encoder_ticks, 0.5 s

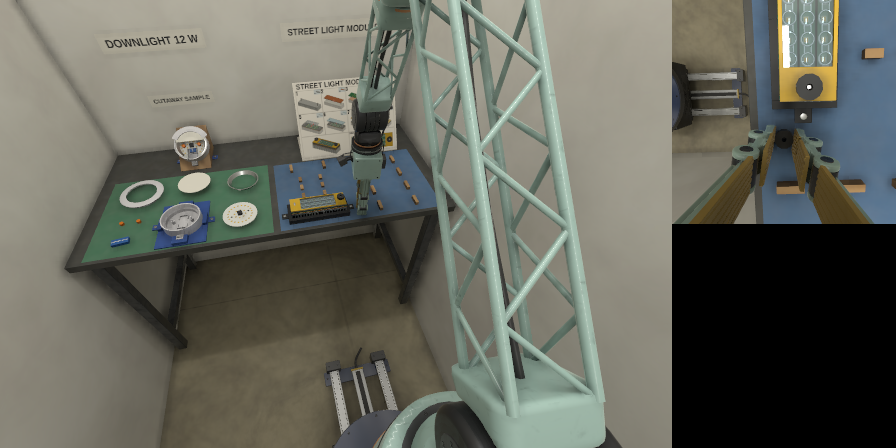R joints 4 46 109 0 25 96, 765 -51 26, 0 0 -100, 99 -17 0, 25. Torso joints 147. Camera 57 193 755, 65 -14 -74, -21 -98 0
2093,2573,3289,2049,2332,3136,25,147

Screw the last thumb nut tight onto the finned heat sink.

2092,2555,3296,2046,2335,3140,16,147
